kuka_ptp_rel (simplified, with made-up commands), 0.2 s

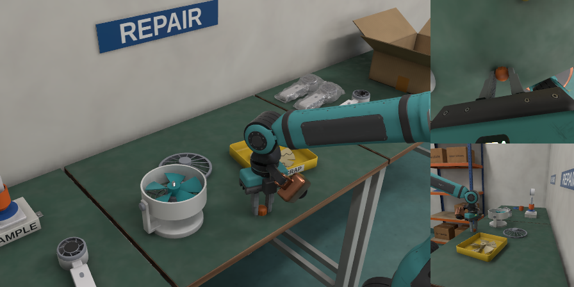R joints -23 -22 135 0 67 -143, 377 135 815, 0 0 -100, -24 -97 0, 27. Camera -307 732 1559, 71 -47 -52, -56 -83 0

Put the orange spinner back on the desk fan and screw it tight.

PTP_REL {A1 0.14, A2 -0.77, A3 -2.00, A4 0.00, A5 2.77, A6 -0.15}
GRIP(0.0)
